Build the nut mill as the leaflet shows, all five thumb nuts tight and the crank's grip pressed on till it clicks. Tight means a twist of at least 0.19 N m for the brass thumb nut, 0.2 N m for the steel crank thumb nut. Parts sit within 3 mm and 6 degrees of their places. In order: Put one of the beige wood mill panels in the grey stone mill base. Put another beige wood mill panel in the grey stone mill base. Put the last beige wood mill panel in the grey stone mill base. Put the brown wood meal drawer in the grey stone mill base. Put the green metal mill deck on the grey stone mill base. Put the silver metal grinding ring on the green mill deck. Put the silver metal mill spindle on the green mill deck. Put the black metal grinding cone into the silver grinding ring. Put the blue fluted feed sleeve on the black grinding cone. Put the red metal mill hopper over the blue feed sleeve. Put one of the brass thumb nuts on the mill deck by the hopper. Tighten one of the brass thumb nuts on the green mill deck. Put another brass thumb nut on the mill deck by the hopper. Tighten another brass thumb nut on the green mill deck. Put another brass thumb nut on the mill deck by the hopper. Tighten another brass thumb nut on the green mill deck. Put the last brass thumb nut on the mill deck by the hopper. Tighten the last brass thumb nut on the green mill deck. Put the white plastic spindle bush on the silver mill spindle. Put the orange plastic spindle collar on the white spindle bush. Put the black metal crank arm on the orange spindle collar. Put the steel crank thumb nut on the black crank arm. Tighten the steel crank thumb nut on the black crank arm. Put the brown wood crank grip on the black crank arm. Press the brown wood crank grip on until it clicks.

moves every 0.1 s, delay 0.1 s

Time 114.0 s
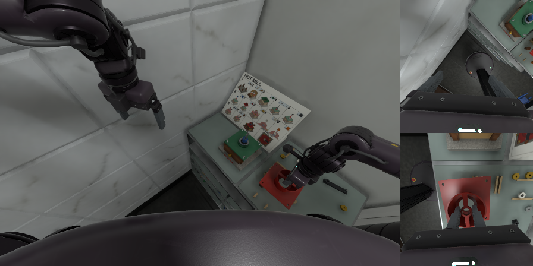C555 R590649293500600500574500567026e631555235 L459582312500600500596500470110e402499263

R475463539500501500500
R476461537501502500500e491489545 Le500500502
R478462533e488479539
R482465529e487474534
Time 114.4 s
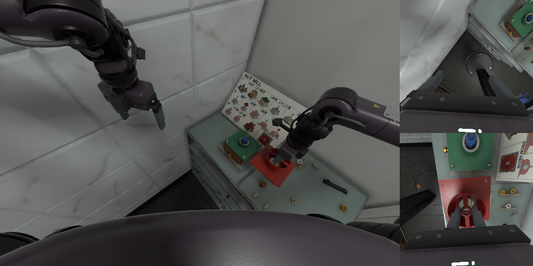C555 R579634310500600500575500566026e628553255 L459582312500600500596500470110e402499262

R482466529500501500500e484472533
R478465534500502500500e477465537
R473471540e469457539
R470483543501502499500e464466541
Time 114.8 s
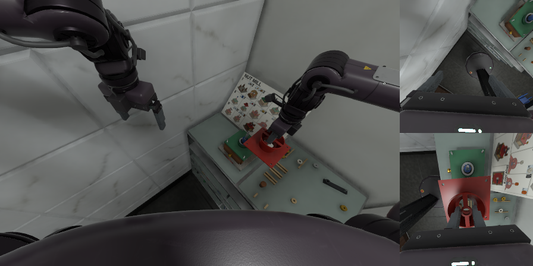C555 R571620325500600499577501564026e621540270 L459582312500600500596500470110e402499263

R471494542501503499500e464483539
R474501535501503500500e468494533
R482505524
R491508510
